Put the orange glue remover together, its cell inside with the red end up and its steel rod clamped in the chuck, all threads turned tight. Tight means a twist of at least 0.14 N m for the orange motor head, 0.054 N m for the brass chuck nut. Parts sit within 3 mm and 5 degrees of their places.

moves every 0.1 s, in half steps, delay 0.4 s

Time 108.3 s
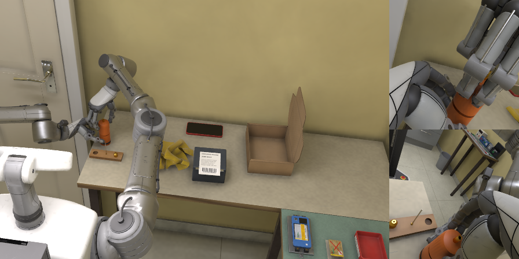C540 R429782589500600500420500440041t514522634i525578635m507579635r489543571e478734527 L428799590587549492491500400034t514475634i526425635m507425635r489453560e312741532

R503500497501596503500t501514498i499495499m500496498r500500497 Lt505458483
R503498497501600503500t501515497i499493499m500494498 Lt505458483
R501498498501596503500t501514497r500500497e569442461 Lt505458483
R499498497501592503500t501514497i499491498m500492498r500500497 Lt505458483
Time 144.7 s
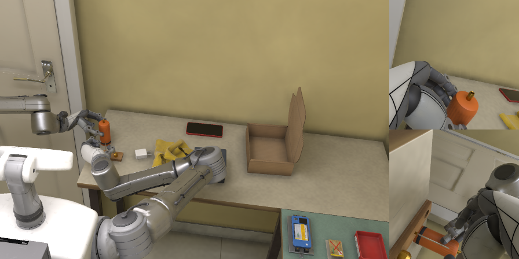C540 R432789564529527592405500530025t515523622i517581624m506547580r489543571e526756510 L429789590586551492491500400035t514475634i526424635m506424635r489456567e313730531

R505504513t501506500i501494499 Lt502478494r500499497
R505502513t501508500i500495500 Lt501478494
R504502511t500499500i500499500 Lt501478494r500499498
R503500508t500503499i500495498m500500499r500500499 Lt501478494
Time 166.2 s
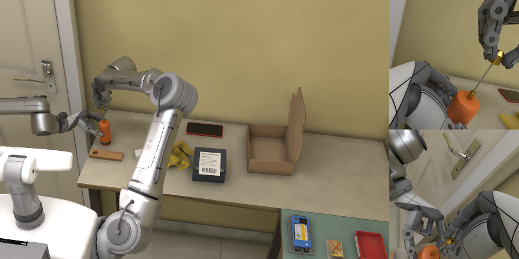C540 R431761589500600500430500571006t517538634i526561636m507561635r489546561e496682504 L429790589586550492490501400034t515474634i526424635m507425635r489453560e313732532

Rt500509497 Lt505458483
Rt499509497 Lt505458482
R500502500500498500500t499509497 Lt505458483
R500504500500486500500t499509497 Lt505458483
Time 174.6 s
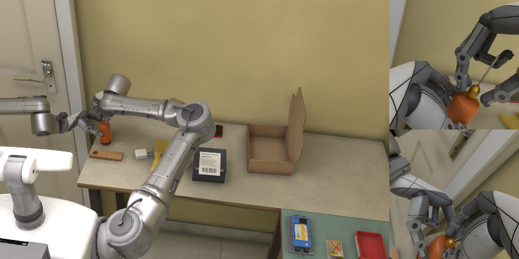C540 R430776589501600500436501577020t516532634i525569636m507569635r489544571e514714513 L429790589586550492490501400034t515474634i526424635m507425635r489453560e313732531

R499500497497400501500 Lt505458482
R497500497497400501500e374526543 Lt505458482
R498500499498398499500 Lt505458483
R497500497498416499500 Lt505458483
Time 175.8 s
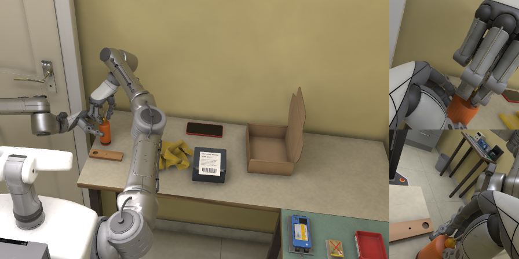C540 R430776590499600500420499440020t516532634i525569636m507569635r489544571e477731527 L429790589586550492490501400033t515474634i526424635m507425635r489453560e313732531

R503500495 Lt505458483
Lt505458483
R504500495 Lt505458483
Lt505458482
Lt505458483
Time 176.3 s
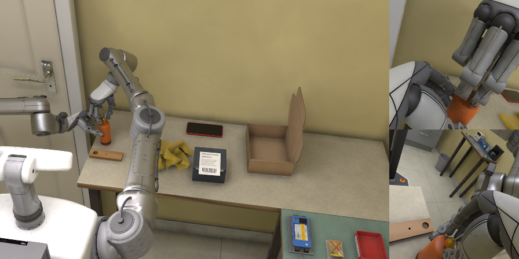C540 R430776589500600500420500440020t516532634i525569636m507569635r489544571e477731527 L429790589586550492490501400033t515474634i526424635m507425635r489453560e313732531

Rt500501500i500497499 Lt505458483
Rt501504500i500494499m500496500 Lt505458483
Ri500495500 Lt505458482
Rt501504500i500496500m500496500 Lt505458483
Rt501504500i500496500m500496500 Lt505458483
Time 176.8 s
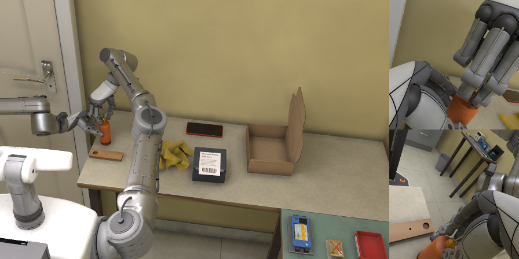C540 R430776589500600500420499440020t516533634i525568636m507569635r489544571e478731527 L429790589586550492490501400033t515474634i526424635m507425635r489453560e313732531

Rt500501500i500495500m500496500 Lt505458483
Rt500499500m500496500 Lt505458482
Rt500503499i500500499m500500499 Lt505458483
Rt501510498i499498499m500498499r500500498 Lt505458483
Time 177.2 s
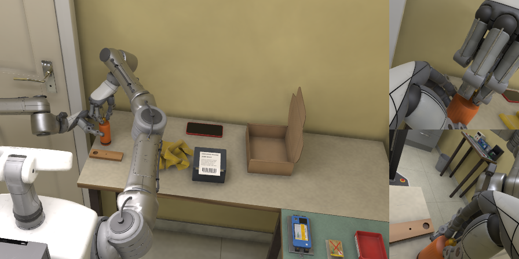C540 R430776589500600500420499440010t516537634i526562635m507564635r489544571e478731527 L429790589586550492490501400033t515474634i526424635m507425635r489453560e313732531

Rt502515496i499496498m499496498r500500497 Lt505458483
R502498496500502500500t501515495i499494498m499494497r500500497 Lt505458482
R501498498500520500500t501514495i499493497m499493497r500500497 Lt505458482
R501498498500544500500t501514495r500500497 Lt505458483
R502498496502570501500t501514496i498494498m500494498r500500497 Lt505458483
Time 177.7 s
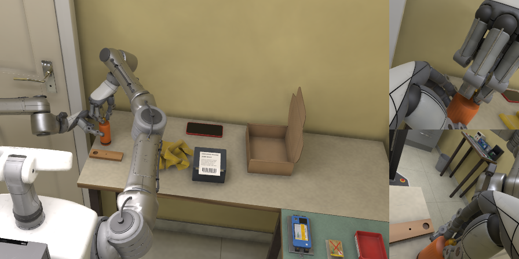C540 R431776589500600500420500440008t516538634i526561635m507562635r489544570e478731527 L429790589586550492490501400034t515474634i526424635m507425635r489453560e313732531

R502498496502588501500t501514496r500501497 Lt505458483
R502498496501596503500t501514496r500501497e613482464 Lt505458482
R501498498501598503500t501514495r500501497 Lt505458483
R501498498501600503500t501514495r500501497 Lt505458483
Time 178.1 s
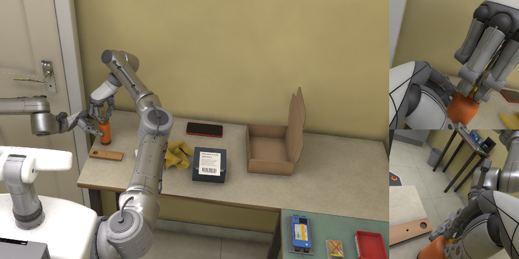C540 R430776589500600499412500453005t517539634i526559635m506562635r489544567e486732526 L428790590586550492490501400033t515474634i526424635m506425635r489453560e313732531

R503500499501600503500t501514495 Lt505458483
R503500499502596501500t500513496m500493497r500501498 Lt505458483
R501498498502594501500t500513496r500501499 Lt505458483
R500500500502596501500t500512496 Lt505458483
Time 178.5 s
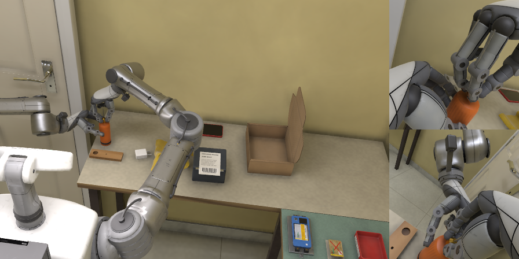C540 R430776589501600500403501526005t517539634i525560635m506562635r489545563e512725517 L429790589586550492490501400033t515474634i526424635m507425635r489453560e313732531

R502500501502598501500t500512496 Lt505458483
R502500501501600498500t500512496 Lt505458483
R502500501501600498500t500512496e434480523 Lt505458483
R503500499501600498500t500512496 Lt505458483
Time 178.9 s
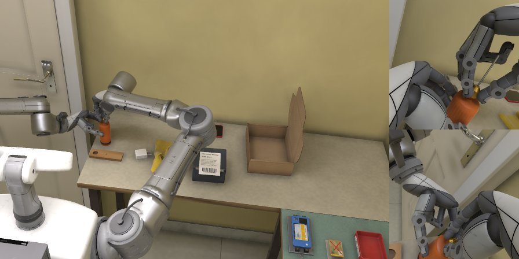C540 R430776589500600499443501582005t517540634i525560635m507563635r489546560e514715513 L429790589586550492490501400034t515474634i526424635m507425635r489453560e313732531

R503498499501600498500t500512496 Lt505458482
R504498500499600497500t500512496e400490526 Lt505458483
R504500500497600497500t499512496 Lt505458483
R503498499498600495500t499512496 Lt505458483
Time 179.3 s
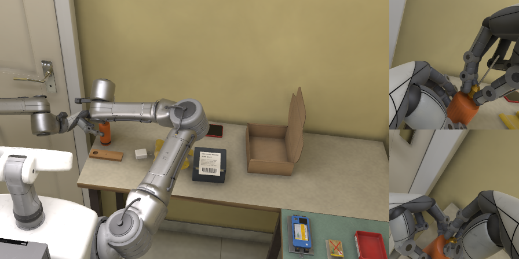C540 R430776589499600499501501600005t517540634i526560635m507562635r489546560e507713516 L429790589586550492490501400034t515474634i526424635m507425635r489453560e313732531

R503500499500598496500t499512496e391510516 Lt505458483
R503500497499568497500t499513496 Lt505458482
Rt499513496e462498502 Lt505458482
Rt499513495 Lt505458482
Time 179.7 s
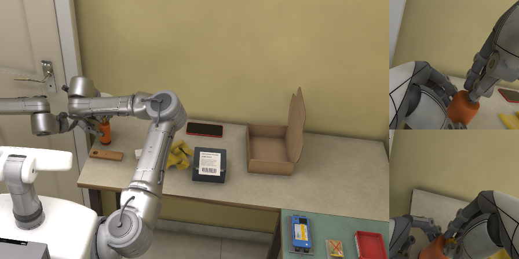C540 R430776589498600500566501575005t517539634i526561635m507562635r489546560e489710521 L429790589586550492490501400033t515474634i526424635m507425635r489453560e313732532

R503498497501500498500t499513495 Lt505458482
Rt499513495 Lt505458483
Rt499513496 Lt505458482
R503500499500500500500t499513496 Lt505458482
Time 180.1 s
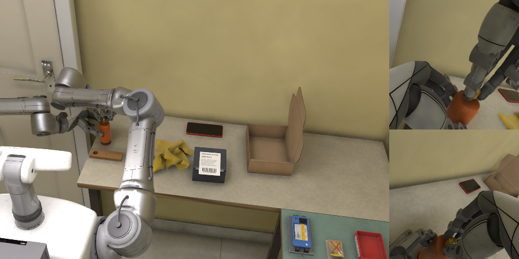C540 R430776589499600500594501535006t517539634i526560635m507561635r489546560e474711523 L429790589586550492490501400033t515474634i526424635m507425635r489453560e313732532

Rt499513496 Lt505458482
Rt499513496 Lt505458482
Rt499513496 Lt505458482
Rt499513496m500494497 Lt505458482
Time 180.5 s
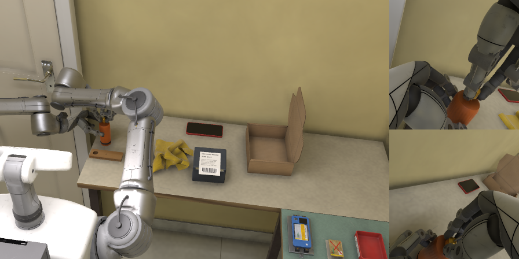C540 R430776589500600500594500534006t517539634i526560635m507561635r489546560e473711523 L429790589586550492490501400033t515474634i526424635m507425635r489453560e313732531

Rt499506498i499497499m500497499 Lt505458482
R503498497500496500500t500500499i500501500m499500500 Lt505458483
R503498497500484500500t500499500m500501500 Lt505458483
R503498497500470500500 Lt505458482
R505500498500446500500t500499500i500500499m500501500 Lt505458482
R504500500499420502500t500499500i500501500m500502500 Lt505458483
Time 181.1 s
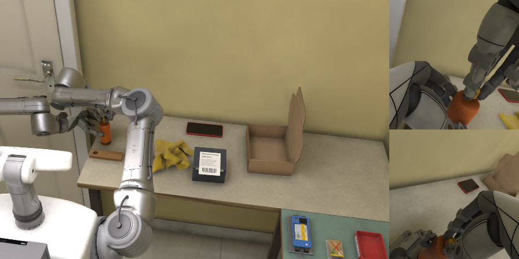C540 R430776589500600500594500534006t517539634i526560635m507561635r489546560e473711523 L429790589586550492490501400033t515474634i526424635m507425635r489453560e313732532

R503498499499402502500t499495500i499505500m500506500r500499501e593494484 Lt505458483
R503498499500396500500i499507500r500498505 Lt505458483
R501498498500398500500t500497500i500505500r500497507 Lt505458482
R502500501499398502500i500502500r500498507e590516478 Lt505458483
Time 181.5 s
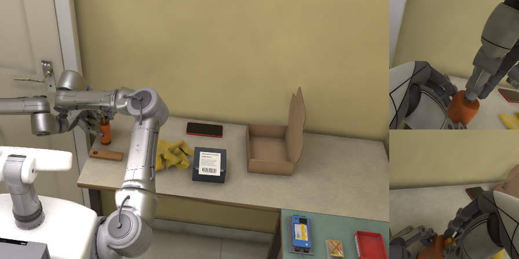C540 R430776589500600501585500553010t516536634i526563635m507562635r489546560e479709522 L429790589586550492490501400033t515474634i526424635m506425635r489453560e313732532

R503498499501396503500r500499506 Lt505458483
R503498499501396503500r500500504 Lt505458483
R503498499501398503500e552520482 Lt505458483
R502498501501400503500 Lt505458483
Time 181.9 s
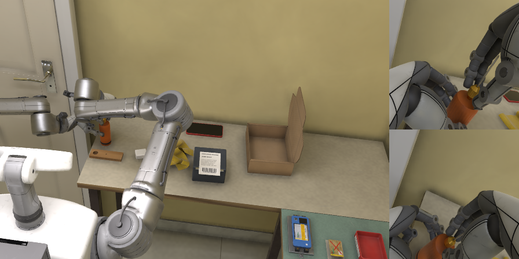C540 R430776589501600499531500595020t515532634i525569635m507568635r489544565e498709518 L429790589586550492490501400033t515474634i526424635m506425635r489453560e313732532

R504496502503404503500 Lt505458482
R503496503503406503500 Lt505458483
R501498503502406501500 Lt505458483
R500498500502402501500 Lt505458483
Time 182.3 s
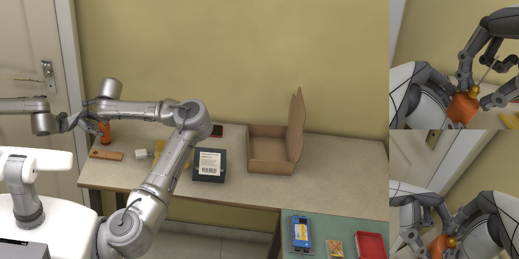C540 R430777588501600498460502592020t515532634i525569635m507568635r489543571e512713514 L429790589586550492490501400033t515474634i526424635m506425635r489453560e313732531

R500498500501398503500 Lt505458482
R502498501499396502500 Lt505458482
R500500500500398500500e378528545 Lt505458483
R499500502500400500500 Lt505458483
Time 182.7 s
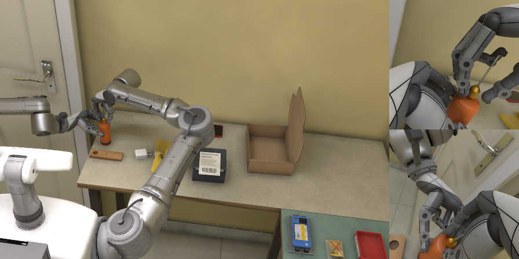C540 R431776589501600500408501539021t515532634i525569635m507568635r489543571e512724517 L429790589586550492490501400033t515474634i526424635m506425635r489453560e313732531

R500498500500414500500 Lt505458482
R499502497500448500500 Lt505458483
Lt505458482
Lt505458483
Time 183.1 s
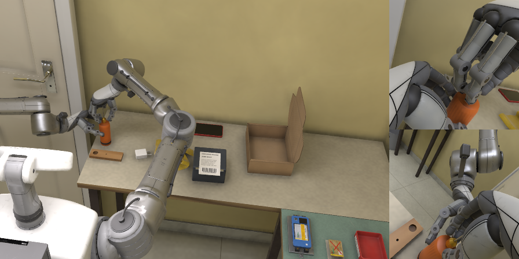C540 R431776589500600500405500468021t515532634i525569635m507568635r489543571e490731525 L429790589586550492490501400033t515474634i526424635m506425635r489453560e313732531

R503498497 Lt505458483
Lt505458483
Lt505458482
Lt505458483
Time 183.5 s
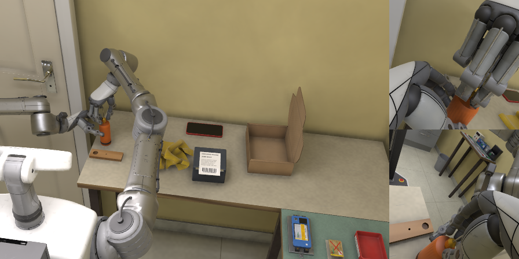C540 R430776589499600500420499441021t515532634i525569635m507568635r489543571e478731527 L429790589586550492490501400033t515474634i526424635m506425635r489453560e313732532

Rt500501500 Lt505458483
Rt501504500i500496500m500496500 Lt505458483
Rt501505500i500495500 Lt505458483
Ri500495500m500496500 Lt505458482
Rt501504500i500495500m500495500 Lt505458482
Rt500499500i500495500 Lt505458483
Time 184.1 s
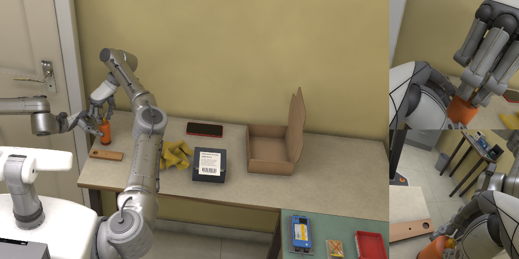C540 R430776589500600500420500441020t516532634i525569635m507568635r489543571e478731527 L429790589586550492490501400033t515474634i526424635m506425635r489453560e313732531

Ri500495500m500495500 Lt505458483
Rt500501500i500498500m500499500 Lt505458483
Rt501508498i499497498m500498498r500500499 Lt505458483
Rt501513496i499495497m500496497r500500497 Lt505458483
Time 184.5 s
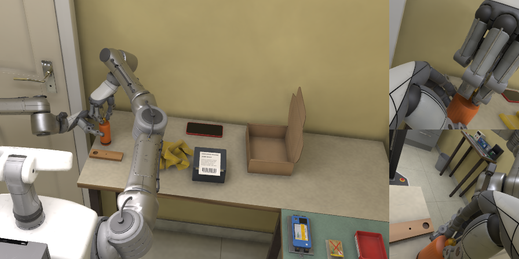C540 R430776589500600500420500441010t516537635i525562636m507563635r489543571e478731527 L429790589586550492490501400033t515474634i526424635m506425635r489453560e313732531

Rt501515496i499494498m499494497 Lt505458482
R503500497500516500500t501509497i499495498m499495498r500500497 Lt505458482
R503500497500538500500t500509497r500500497 Lt505458482
R503500497500564500500t500510497i499494498m500497499r500500497e603500482 Lt505458483
R503500497500584500500t501512497m500496499r500501497 Lt505458483
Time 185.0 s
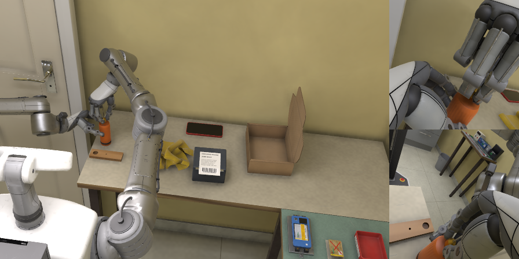C540 R430776589500600500420500441007t516538634i526561635m507561635r489543569e478731527 L429790589586550492490501400033t515474634i526424635m506425635r489453560e313732531

R503498497501596503500t501513496i498493498m500495498r500501497e615474465 Lt505458482
R502500496501600503500t500513496r500501497 Lt505458482
R502500496501598503500t500512496i498492497r500501497 Lt505458482
R501500498501596503500t500512496 Lt505458483
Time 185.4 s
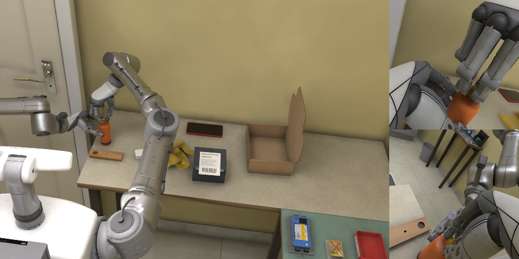C540 R431776589501600500405501470006t517538634i526561635m506560635r489543565e497730523 L429790589586550492490501400033t515474634i526424635m506425635r489453560e313732531

R501500498501594503500t500512496r500501498 Lt505458483
R502500496501592503500t500512496r500502499 Lt505458483
R502500496502592501500t500512496 L501518498t505458483
R501500498502596501500t500512496e473466501 Lt505458483
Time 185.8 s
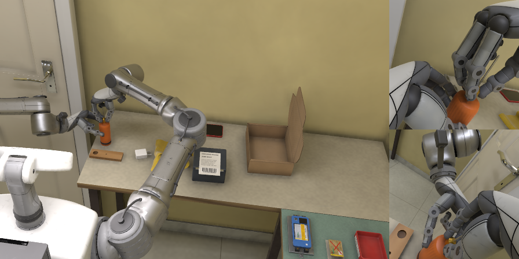C540 R431776589501600500405501531006t517539634i526561636m506560635r489545562e511723517 L429790589586550492490501400033t515474634i526424635m506425635r489453560e313732531

R501500498502598501500t499511496 Lt505458482
R501500498501600498500t499511496 Lt505458482
R500500500501600498500t499511496e423482524 Lt505458483
R500500500501600498500t499511496 Lt505458483
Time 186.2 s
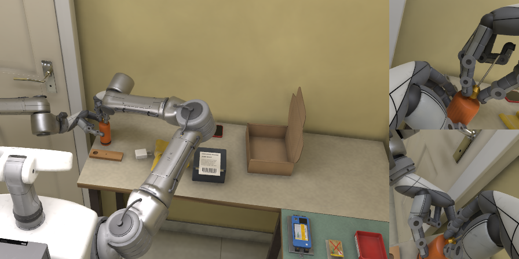C540 R431776589500600499444501583006t517539634i526561636m506561635r489547560e513711512 L429790589586550492490501400033t515474634i526424635m506425635r489453560e313732532

R503498499501600498500t499511497e401488525 L501516498t505458483
R503500499499600497500t499512496 Lt505458482
R503500499499600497500t499512496m500496498 Lt505458482
R503500499499600497500t499513496e395516518 Lt505458483
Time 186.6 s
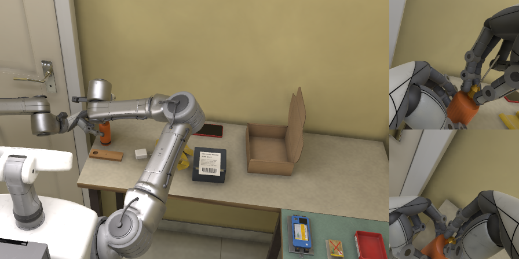C540 R430776589499600500521501598006t517539634i526561636m506560635r489547560e498705517 L429790589586550492490501400033t515474634i526424635m506425635r489453560e313732532

R501498498499582497500t499513496m500497499 Lt505458483
R502498496499544497500t499513496 Lt505458483
R503500497t499513496 Lt505458482
Rt499512496 Lt505458482
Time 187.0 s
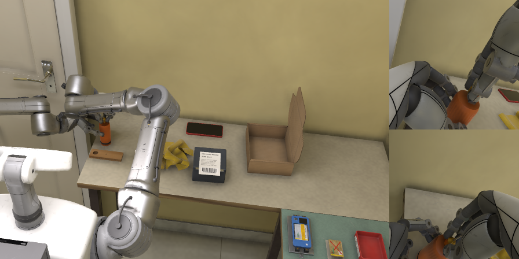C540 R430776589499600500574501567005t517538634i526561635m506559634r489547560e483705520 L429790589586550492490501400033t515474634i526424635m506425635r489453560e313732532

Rt499513496 L501516498499500502500t505458482
Rt499513496 Lt505458483
Rt499513496 Lt505458483
R503500499500500500500t499513496 Lt505458482
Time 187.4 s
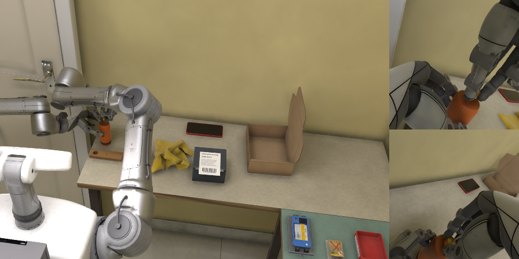C540 R430776589500600500594501534005t517538634i526561635m506559635r489547560e472707521 L429790589586550492490501400033t515474634i526424635m506425635r489453560e313732532

Rt499513496 Lt505458482
Rt498513496i498491497 Lt505458483
Rt498513496 Lt505458483
Rt499508497i498494498m500498499 Lt505458483
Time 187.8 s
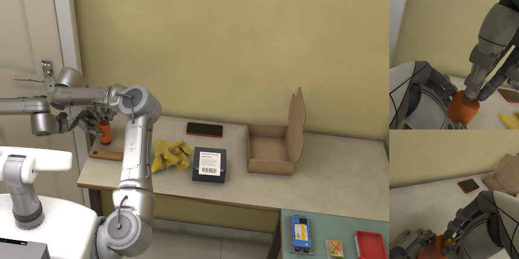C540 R430776589500600500594500534005t517538634i526561635m506559635r489547560e472707521 L429790589586550492490501401033t515474634i526424635m506425635r489453560e313732532

R503500497500496500500t500502500i499499500m500499500 Lt505458483
R503500497500490500500t500499500i500501500m500501500 Lt505458482
R503500499500476500500 Lt505458482
R503500499500456500500i500501500m500502500 Lt505458483
R503500499502430501500t500499500 Lt505458483
R503500499501410503500t500497499i500504499m500504500e588490486 Lt505458483
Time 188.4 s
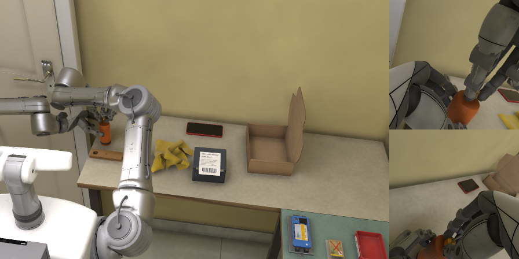C540 R430776589500600500593500536008t516537635i526562636m506560635r489547560e472707521 L429790589586550492490501401033t515474634i526424635m506425635r489453560e313732532

R503500499499400502500t499494499i499507499m500507500r500498504 Lt505458483
R503498499499398502500t499496500r500497507 Lt505458482
R501498498501396503500t500499500i499503500r500497507e596512478 Lt505458483
R501500498501398503500r500499506 Lt505458483
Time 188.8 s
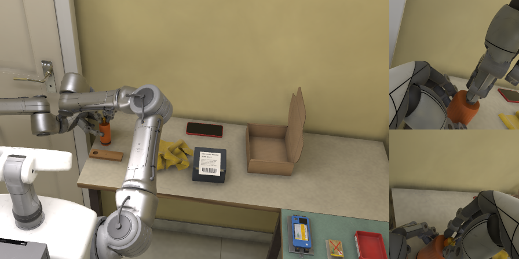C540 R430776589500600500574500567010t516536634i526563636m506562635r489547560e480706520 L429790589586550492490501401033t515474634i526424635m506425635r489453560e313732532

R501498498501398503500t500501500i500499500r500500504 Lt505458482
R502500501501400503500r500500503 Lt505458483
R504498502501402503500 Lt505458483
R502496501501404503500 Lt505458483
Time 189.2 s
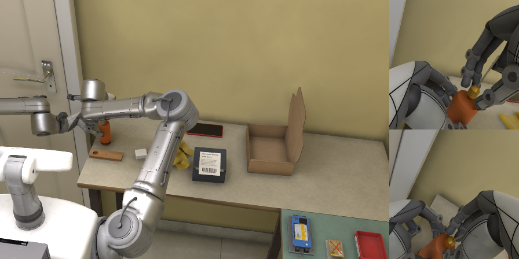C540 R430776589501600499502501600020t516532634i525569635m506568635r489544568e504706515 L429790589586550492490501400033t515474634i526424635m506425635r489453560e313732532

R500496500501408503500 Lt505458482
R500498500501412503500e503574521 Lt505458482
R500498500499408502500 Lt505458483
R502500501499402502500 Lt505458483
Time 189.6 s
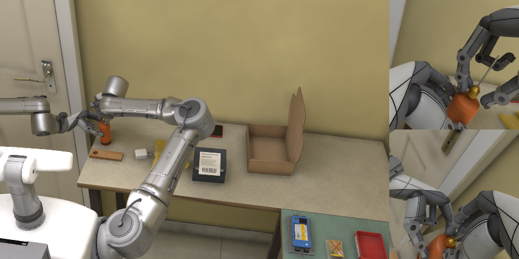C540 R431777589501600499444501583020t516532634i525569635m506568635r489544571e512710513 L429790589586550492490501400033t515474634i526424635m506425635r489453560e313732531

R500498500499400502500 Lt505458482
R500500500499398502500 Lt505458482
R498500499500398500500e369522541 Lt505458482
R498500499500402500500 Lt505458483
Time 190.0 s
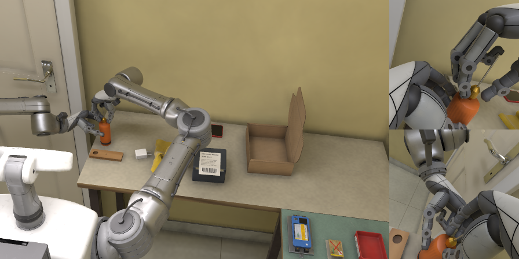C540 R431776589501600500403501523020t516532634i525569635m506568635r489544571e510726518 L429790589586550492490501400033t515474634i526424635m506425635r489453560e313732531

R499498497500428500500e362490522 Lt505458483
R500500496498464499500 Lt505458483
R503498497 Lt505458482
Lt505458482
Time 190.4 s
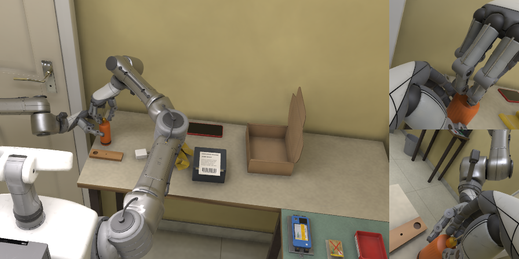C540 R431776589500600501408500461020t516532634i525569635m506568635r489544571e495731524 L429790589586550492490501400033t515474634i526424635m506425635r489453560e313732531

Lt505458483
Lt505458483
Lt505458483
R501500498 Lt505458482
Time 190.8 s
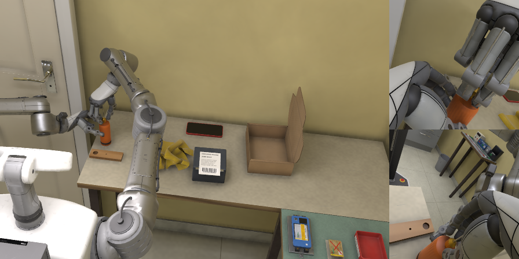C540 R431776589499600500420499440020t516532634i525569635m506568635r489544571e478730527 L429790589586550492490501400033t515474634i526424635m506425635r489453560e313732532

Lt505458482
Lt505458483
Lt505458483
Lt505458483
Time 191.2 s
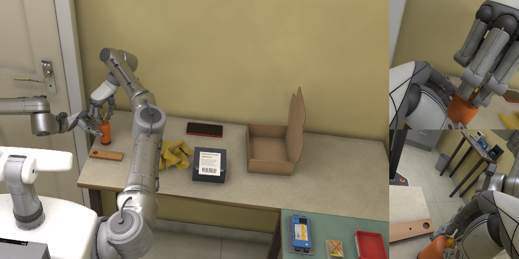C540 R431776589500600500420500440020t516532634i525569635m506568635r489544571e477730527 L429790589586550492490501400033t515474634i526424635m506425635r489453560e313732531

Rt500501500i500499500m500499500 Lt505458482
Rt501504500i500496500m500496500 Lt505458482
Lt505458483
Rt501503500i500496500m500496500 Lt505458483
Rt500503500i500496500m500496500 Lt505458483
Rt500503500i500496500m500496500 Lt505458482
Rt500499500i500496500m500496500 Lt505458482
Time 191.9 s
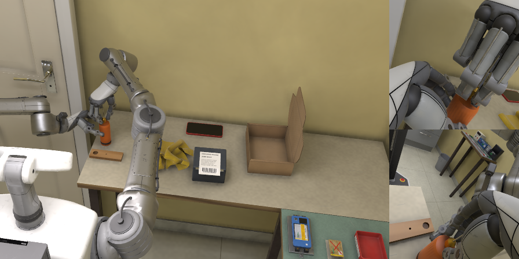C540 R430776589500600500420500440015t516535634i526566635m506566635r489544571e477730527 L429790589586550492490501400033t515474634i526424635m506425635r489453560e313732531

Rt500501500i499500500m501500500 Lt505458483
Rt501506498i499498499m500498499r500500499 Lt505458483
Rt501513496i499496498m500496497r500500497 Lt505458483
R501500498500504500500t501515496i499494498m499494497 Lt505458482
R501500498500524500500t501513496i499494498r500500497 Lt505458482
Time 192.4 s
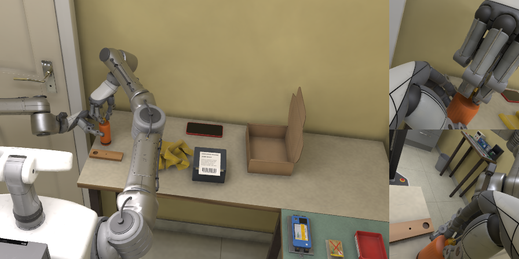C540 R430776589500600500420500440010t516536634i526562636m507561635r489544571e477730527 L429790589586550492490501400033t515474634i526424635m506425635r489453560e313732531

R501500498500548500500t501513496r500500497 Lt505458483
R503500497502574501500t501512496r500500497e619496480 Lt505458483
R502500496502590501500t501512496i499493498m500497499r500501497 Lt505458482
R502500496501598503500t501512496r500501497e610468463 Lt505458482
R502500496501598503500t500512496r500501497 Lt505458483
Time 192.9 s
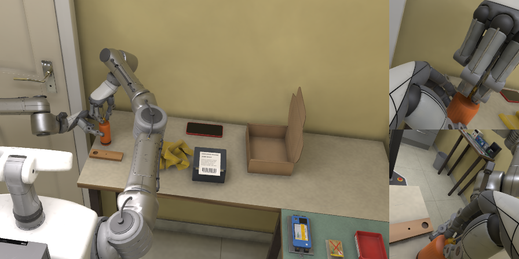C540 R430776590501600500413500450006t517539634i525562635m506560634r489544568e486730526 L429790589586550492490501401033t515474634i526424635m506425635r489453560e313732532

R499500497501596503500t500512496r500501497 Lt505458483
R499500497501596503500t500512496i498493497e529422465 Lt505458483
R499500497501592503500t500512496r500501498 Lt505458482
R499500497502588501500t500512496r500501499 Lt505458482
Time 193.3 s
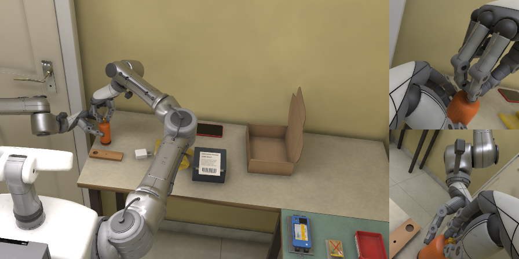C540 R431776589501600500401501512005t517539634i526562635m506559634r489545564e509723518 L429790589586550492490501400033t515474634i526424635m506425635r489453560e313732531

R499500497502588501500t500512496 Lt505458483
R498500499502594501500t500512496 Lt505458483
R498500499501598498500t500511496e448478513 Lt505458483
R500500500501600498500t500511496 Lt505458482
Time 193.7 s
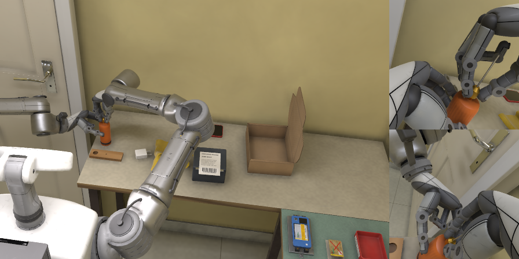C540 R431776589500600499425501566005t517539634i526562635m506559634r489546561e512711513 L429790589586550492490501400033t515474634i526424635m506425635r489453560e313732531

R499498502501600498500t500511496e416480521 Lt505458482
R499500502501600498500t500511496 Lt505458483
R500498500502600496500t500511496 Lt505458483
R500498500500602496500t500511497e391502520 Lt505458483
